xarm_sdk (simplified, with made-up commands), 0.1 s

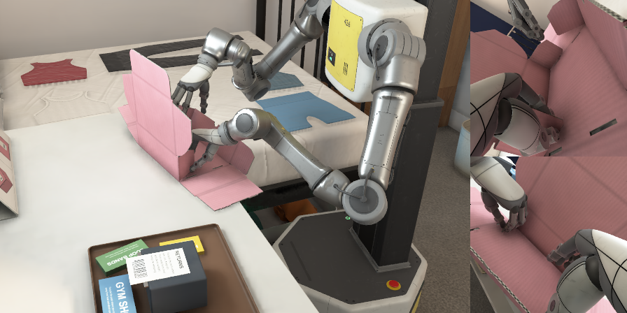R 560 -51 863, 15 11 -98, 78 60 18, 102, tips 9 -9 133, 24 108 136, 6 111 135, -11 112 131. L 599 147 800, 47 5 -88, -57 78 -26, 0, tips 18 -44 133, 23 -58 135, 6 -57 134, -11 -58 130. Base. Camera 779 1400 1578, -20 -84 -51, -97 23 1
right.set_servo_cartesian([559.9, -51.0, 862.6, 169.4, 0.0, 127.8])
right.set_gripper_position(840)
right.move_thumb(8.9, -8.9, 133.4)
right.move_index(24.5, 108.2, 136.1)
right.move_middle(6.4, 111.4, 135.3)
right.move_ring(-11.4, 112.2, 131.2)
left.set_servo_cartesian([599.5, 146.9, 800.4, -163.8, 23.2, -137.3])
left.set_gripper_position(0)
left.move_thumb(17.6, -44.4, 132.9)
left.move_index(23.2, -57.8, 134.9)
left.move_middle(5.9, -56.9, 134.2)
left.move_ring(-11.3, -57.9, 129.6)
base.move(0.0, 0.0, 0.0)

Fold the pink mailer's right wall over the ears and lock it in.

right.set_servo_cartesian([558.6, -61.1, 862.7, 170.1, -0.3, 137.3])
right.set_gripper_position(850)
right.move_thumb(8.9, -9.6, 133.5)
right.move_index(24.7, 111.5, 134.8)
right.move_middle(6.4, 112.8, 135.3)
right.move_ring(-11.3, 112.4, 131.1)
left.set_servo_cartesian([600.0, 146.5, 793.6, -163.9, 22.9, -137.5])
left.move_thumb(9.7, -69.4, 121.8)
left.move_index(20.7, -35.9, 123.9)
left.move_middle(5.5, -46.2, 128.3)
left.move_ring(-11.2, -57.5, 129.8)
base.move(0.0, 0.1, 0.0)
